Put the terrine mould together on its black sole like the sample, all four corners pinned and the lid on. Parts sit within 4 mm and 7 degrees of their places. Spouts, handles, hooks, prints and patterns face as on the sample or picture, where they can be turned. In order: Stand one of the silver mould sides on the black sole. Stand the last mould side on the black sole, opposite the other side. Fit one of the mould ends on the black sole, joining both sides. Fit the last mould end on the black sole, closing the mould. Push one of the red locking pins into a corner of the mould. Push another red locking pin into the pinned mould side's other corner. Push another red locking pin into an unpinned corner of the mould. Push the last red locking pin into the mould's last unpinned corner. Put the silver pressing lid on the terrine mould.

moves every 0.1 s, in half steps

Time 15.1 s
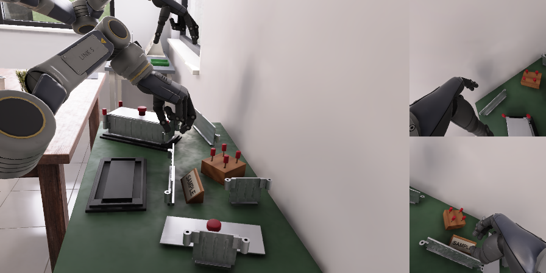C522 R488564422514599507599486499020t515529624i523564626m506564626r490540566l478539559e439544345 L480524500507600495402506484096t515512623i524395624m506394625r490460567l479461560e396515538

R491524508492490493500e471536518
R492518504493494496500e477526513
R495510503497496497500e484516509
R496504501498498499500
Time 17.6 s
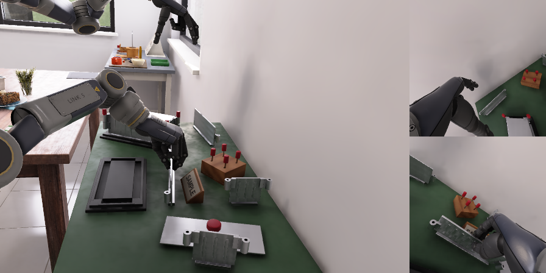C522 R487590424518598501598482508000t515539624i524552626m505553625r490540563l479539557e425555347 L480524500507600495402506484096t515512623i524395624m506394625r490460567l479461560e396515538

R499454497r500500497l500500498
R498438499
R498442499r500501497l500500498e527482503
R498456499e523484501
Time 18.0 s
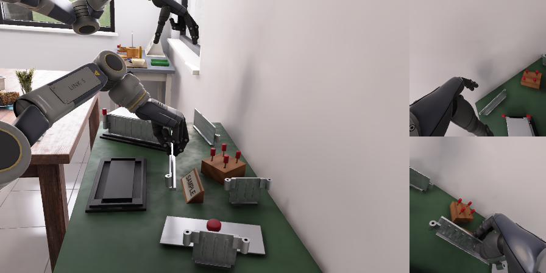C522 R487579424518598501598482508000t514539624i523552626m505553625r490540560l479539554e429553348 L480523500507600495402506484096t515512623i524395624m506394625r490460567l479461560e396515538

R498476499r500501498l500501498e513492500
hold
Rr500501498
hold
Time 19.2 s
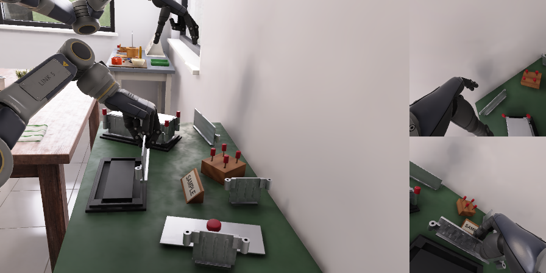C522 R468576422516599503598484510000t514539624i523552626m505553625r490542556l478541551e421557345 L480524500507600495402506484096t515512623i524395624m506394625r490460567l479461560e396515538

R401510492499496504500e469508485
R414518492501496504500
R431526492
R454530493499498504500
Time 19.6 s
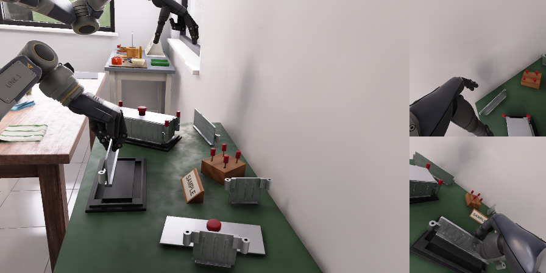C522 R450580421514599503598486513000t514539624i523552626m505553625r490542556l478541551e416557340 L480524500507600495402506484096t515512623i524395624m506394625r490460567l479461560e396515538

R472528495
R486520497
R494510500
R498504499
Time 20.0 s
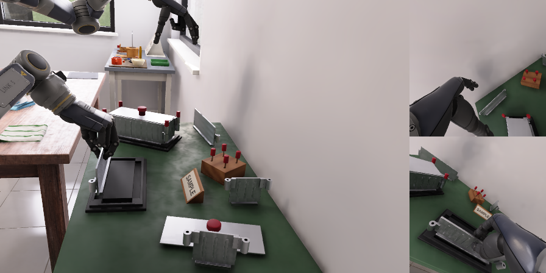C522 R446584420513599503598487513000t514539624i523552626m505553625r490542556l478541551e416556339 L480524500507600495402506484096t515512623i524395624m506394625r490460567l479461560e396515538

hold
hold
hold
R496500499
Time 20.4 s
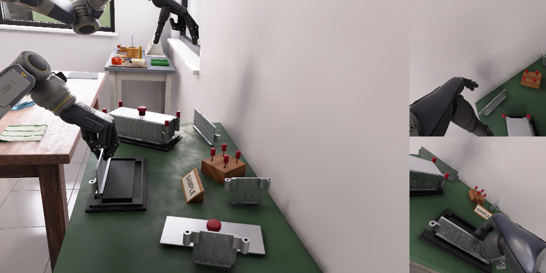C522 R446585420512599503598487514000t514539624i523552626m505553625r490542556l478541551e416556339 L480524500507600495402506484096t515512623i524395624m506394625r490460567l479461560e396515538

hold
R497502497
R499504497499500502500
R499508497
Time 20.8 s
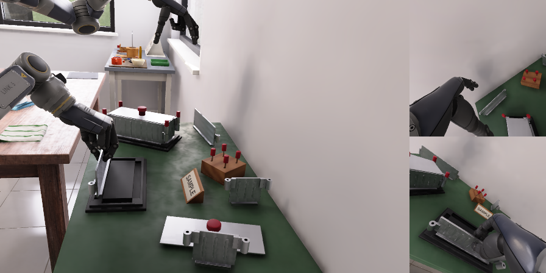C522 R446586420512599502598488514000t514539624i523552626m505553625r490542556l478541551e416556338 L480524500507600495402506484096t515512623i524395624m506394625r490460567l479461560e396515538

R498510499
R499508497
R499506497
hold
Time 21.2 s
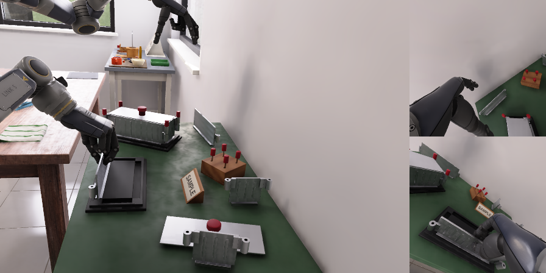C522 R446588420512599502598488514000t514539624i523552626m505553625r490542556l478541551e416556338 L480524500507600495402506484096t515512623i524395624m506394625r490460567l479461560e396515538

hold
R496502499t501512496i499494498m500495498r500501500 L504506501t500496501i500507501m500504500
Rt500504499i500498499m500498499 L509514503498498499500t500488501i500515501m500512500
Rt500499500i500501500m500501500r500499500 L521530507495496496500t500489501i500514501m500512500
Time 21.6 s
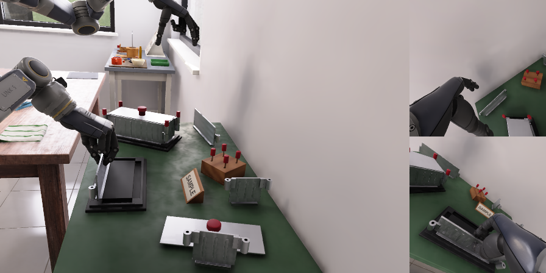C522 R446588420512599502598488514000t514539624i524553626m505553625r490542556l478541551e416556338 L481525500507600494402506483092t515508624i524402626m506399625r490460567l479461560e396516538

R498498499t500498500i500502500m500502500r500499500 L534548513491494495500t500487500i500511500m500512500
R498494499t500497500i500503500m500503500 L544564519487492494500t500488500i500511500m500512500
R499486497t500501500i499500500m500500499 L550574521487490494500t500487500i500511500m500512500e491548482
R502468494501500498500t500496500i499505500m500504500 L550582521488488492500t500487500i500511500m500512500e492546478
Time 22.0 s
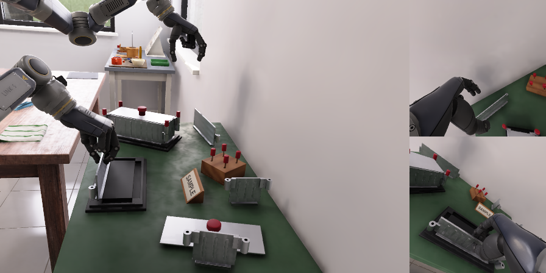C522 R446587420511599502598488514004t514536624i524555626m505556625r490541556l478541551e416556338 L491538504512598486403508477060t515492624i524418626m506415625r490460567l479461560e395526534

R507450492501498496500t501497500i500505500r500499502l500499504 L549584518487488489500t500489500i500512500m500512500e492550474
R516434484502498494500t501492500i500510500m500508501r500499506l500499503 L545586517487490489500t500490500i500512500m500512500e492550472
R526424473500498494500t501495500i500507500m501506500r500499505l501498506 L540588518486490491500t500491500i500511500m500512500e493548470
R540422461501496492500l501499504 L535590516486488491500t500491500m500507500e494544468
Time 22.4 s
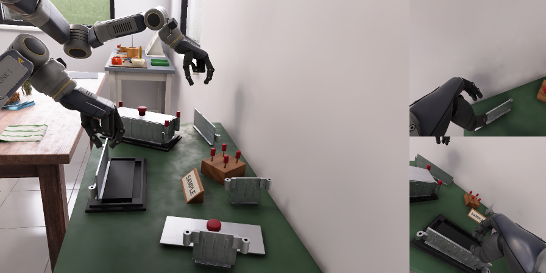C522 R449575418514599503598485514016t515531625i523562626m506562626r490540560l478540554e417555338 L500555508518596479405511469036t515480624i524430626m506428625r490460567l479461560e393536528

R553426450501496490500r500500502l501499504 L528588511489488490500t500492500m500505500e491542470
R559434442502496488500r500500502 L519576506492490491500t500497500m500503500e492536474
R563440439502496488500r500500502 L511560504494492494500i500501500m500501500e494526479
R568448436501496490500r500500502l500500501 L506538502496496494500t500495499i499503499m500503499r500499499l500500499
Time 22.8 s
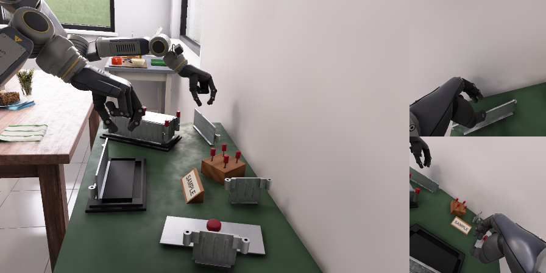C522 R463559405522597505596477518020t515529624i523565626m506564625r490540564l479539559e417549327 L506574510526592472409514461023t515473624i524435626m506435625r490460567l479461560e391544523

R571454433501496490500r500500502 L500522500497498497500t500498500i500500499m500501500
R573462432502496488500r500500502e467458441 L498508499i500499500
R576468430502496488500
R574482430504496489500 L498498499l500500501
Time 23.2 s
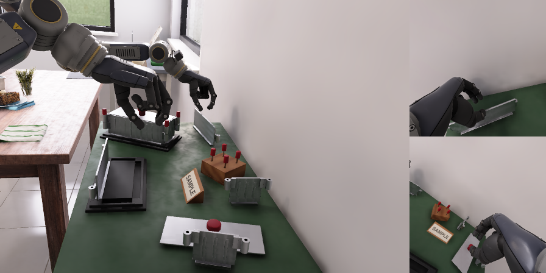C522 R480550391530595506593470521020t515529625i523565626m506564625r490540566l478539559e411540315 L507577510528592471410515460020t515471624i524435625m506435625r490459566l478461559e391545522

R571498433504496489500
R559512444501496490500
R546522456501496492500
R528524473502498494500
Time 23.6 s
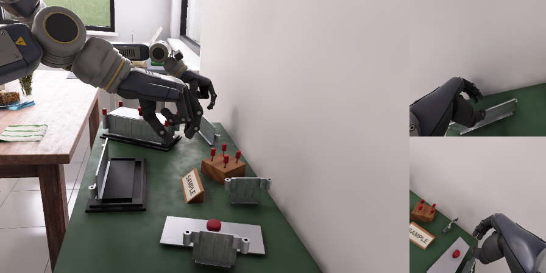C522 R494552379536593509590463523020t515529625i523565626m506564625r490540566l478539559e403537310 L507577510528592471410515460020t515471624i524435626m506435625r490459566l478461560e391545522

R513520487501498496500
R504510495
R498504499501500498500
R497500501
